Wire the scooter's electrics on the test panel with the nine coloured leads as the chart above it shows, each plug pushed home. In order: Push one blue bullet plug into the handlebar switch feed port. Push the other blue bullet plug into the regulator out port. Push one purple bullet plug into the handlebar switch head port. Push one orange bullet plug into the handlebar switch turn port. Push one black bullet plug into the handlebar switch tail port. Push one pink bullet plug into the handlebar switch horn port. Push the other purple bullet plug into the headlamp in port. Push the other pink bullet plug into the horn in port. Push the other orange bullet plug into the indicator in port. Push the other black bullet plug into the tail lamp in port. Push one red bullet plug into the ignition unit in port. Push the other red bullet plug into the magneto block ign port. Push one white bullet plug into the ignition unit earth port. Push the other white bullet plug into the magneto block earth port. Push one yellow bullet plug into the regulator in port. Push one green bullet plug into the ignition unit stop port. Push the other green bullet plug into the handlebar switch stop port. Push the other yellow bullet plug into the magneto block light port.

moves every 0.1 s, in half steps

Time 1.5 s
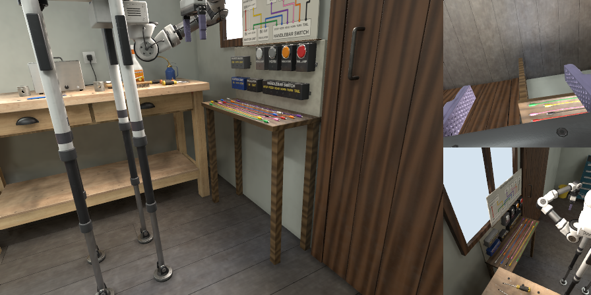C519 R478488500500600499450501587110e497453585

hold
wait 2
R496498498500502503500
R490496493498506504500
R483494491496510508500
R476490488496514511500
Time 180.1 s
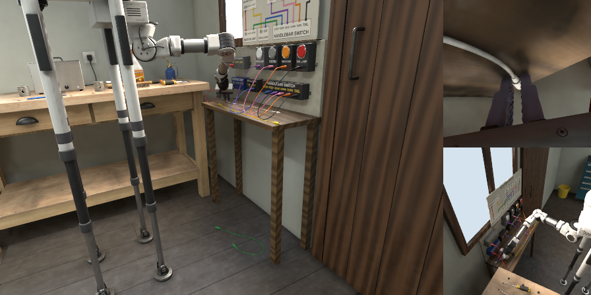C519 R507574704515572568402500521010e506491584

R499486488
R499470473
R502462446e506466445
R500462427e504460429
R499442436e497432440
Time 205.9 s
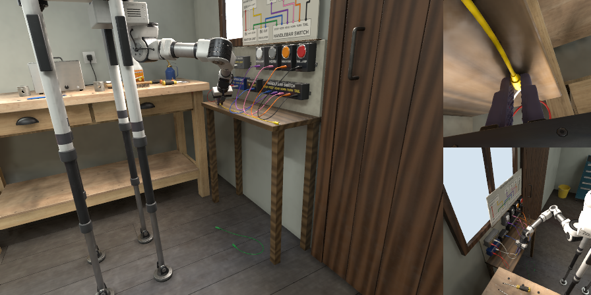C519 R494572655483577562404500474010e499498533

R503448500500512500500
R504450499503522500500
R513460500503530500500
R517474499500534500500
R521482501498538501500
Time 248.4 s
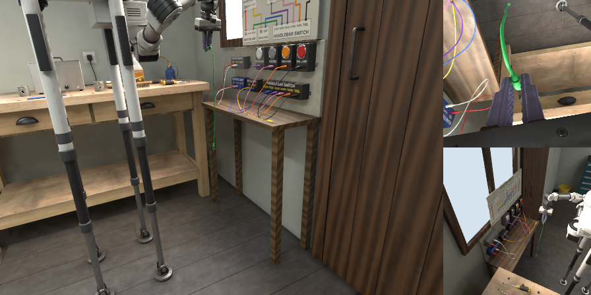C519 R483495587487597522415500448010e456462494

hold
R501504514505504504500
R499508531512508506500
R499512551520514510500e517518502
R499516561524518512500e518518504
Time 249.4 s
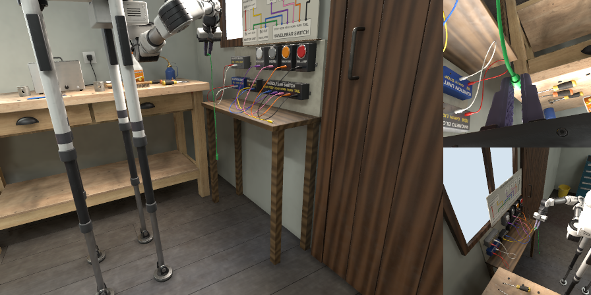C519 R482502613484583554404500472010e464469496

R500524593518530504500e529470531
R507524598511534502500e536442551
R516526596506536501500e550444565
R529524594503538500500e565466576
R539524591503538500500e573492580
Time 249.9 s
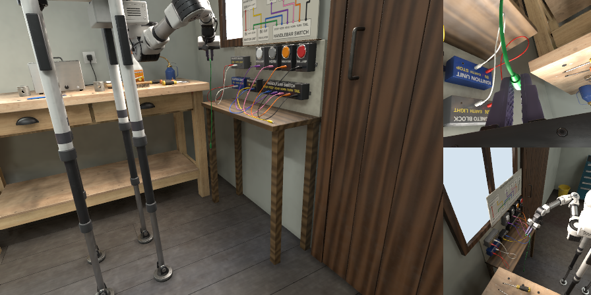C519 R485509637500577563400499501010e476459509

R554522584502540499500e576512583
R563522580502540499500e574528584
R573524575502540499500e563516586
R575528571502540499500e555518586
R573532565500540500500e549524588
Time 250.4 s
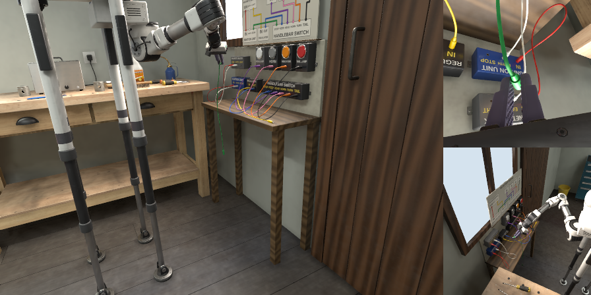C519 R501515657521577561406500534010e493463531

R570536562500542500500e544526587
R566540560499542498500e536516591
R560542555500540497500e529514588
R549550548499540498500e525518586
R539560541500540500500e520522583
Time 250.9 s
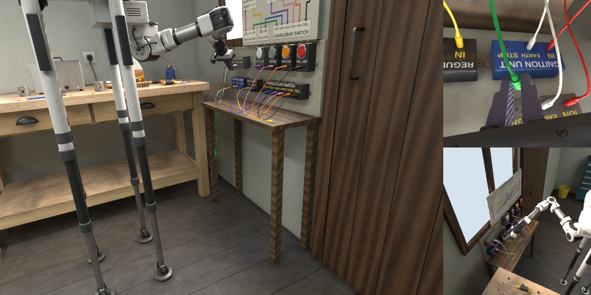C519 R516526671541577550423500564010e503469553

R525574536500540500500
R515586529500540500500
R505590524499536498500
R502584519499532498500e506546571
R499566516500524500500e503536553
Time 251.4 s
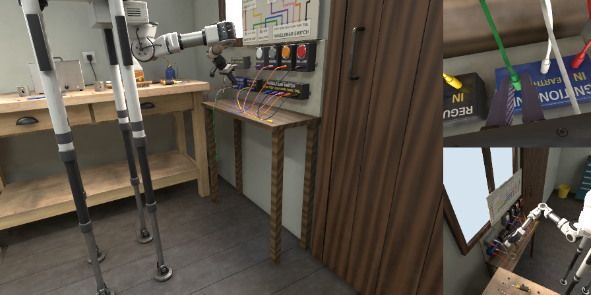C519 R520546679555577534447500585010e506480572

R500546510500518500500e501526537
R501524504
hold
hold
hold
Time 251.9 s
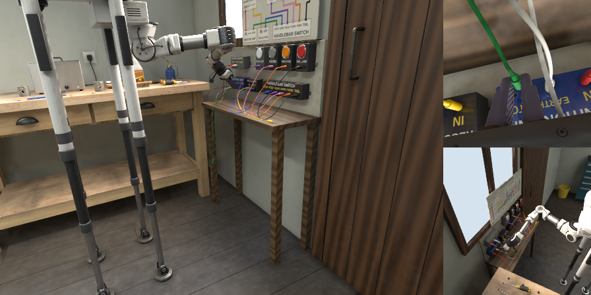C519 R520552680557577530454500589010e506484577

hold
hold
hold
hold
hold
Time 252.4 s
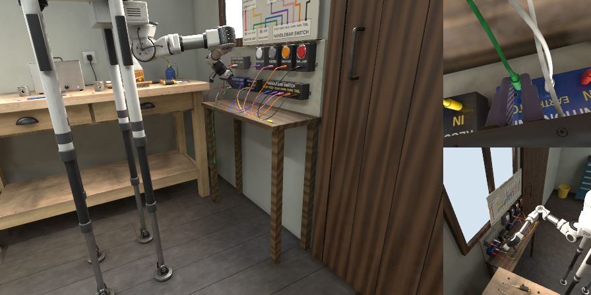C519 R520552680557577530454500589010e506484577

hold
hold
hold
hold
hold
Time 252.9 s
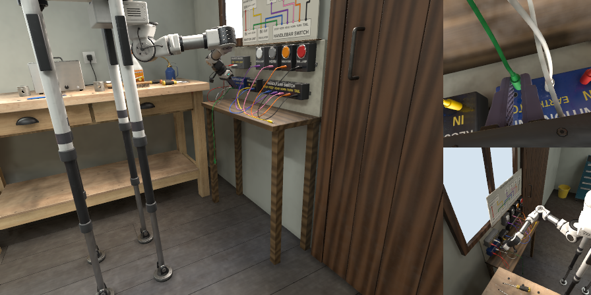C519 R520552680557577530454500589010e506484577

hold
hold
hold
hold
hold
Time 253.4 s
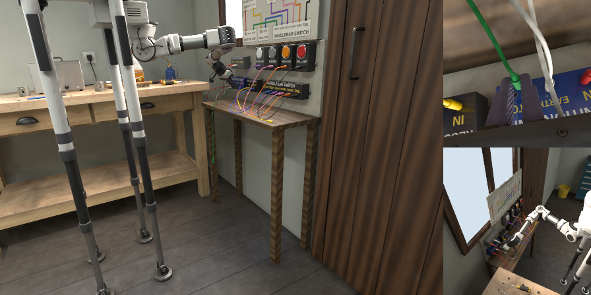C519 R520552680557577530454500589010e506484577

hold
hold
hold
hold
R512498496
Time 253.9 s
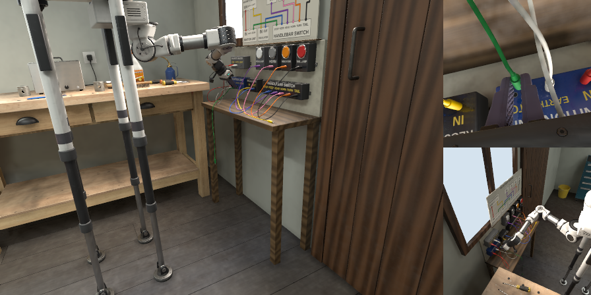C519 R520552680557577530454500589010e506484577

R525496493
R529496495
R524498502
R518498507
R513500507
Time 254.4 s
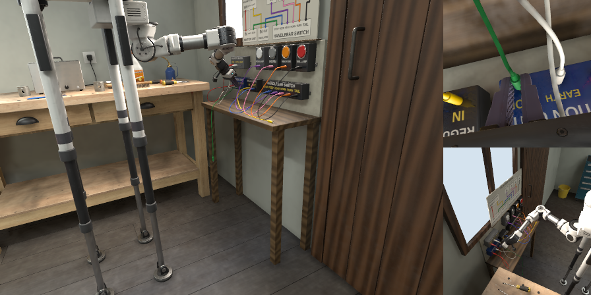C519 R525552680557577530454500589010e506484576

R515500506
R519500508500500500500
R520500510
R523500510
R519500508e499496506
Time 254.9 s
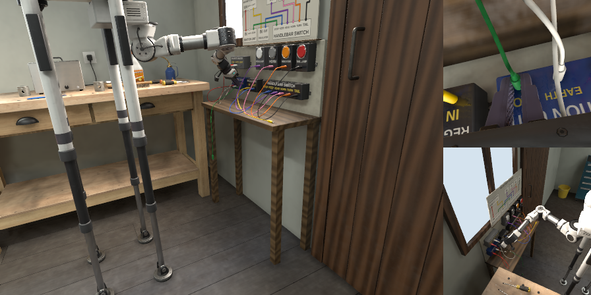C519 R527552681556578529454500589010e506485577

R515500506
R511500504
R507500502
hold
R507500502
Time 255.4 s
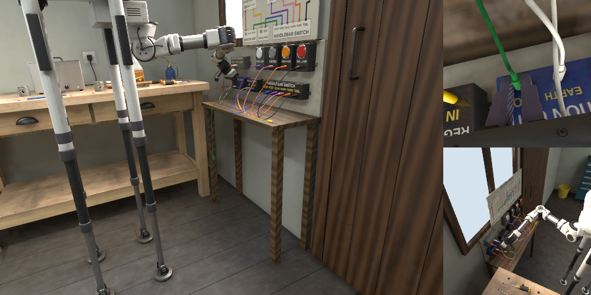C519 R527552681556578529454500589010e506484577

hold
hold
hold
hold
hold
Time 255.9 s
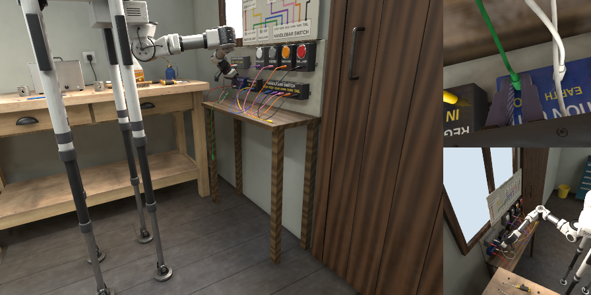C519 R527552681556578529454500589010e506484577

R500500500500500500500
hold
hold
hold
R500500500500500500513
hold
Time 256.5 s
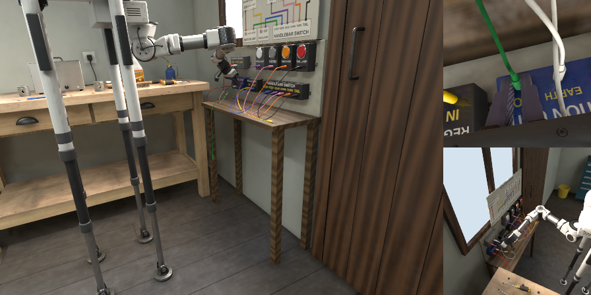C519 R527552681556578529454500589010e506484577

hold
hold
hold
R500502500
hold
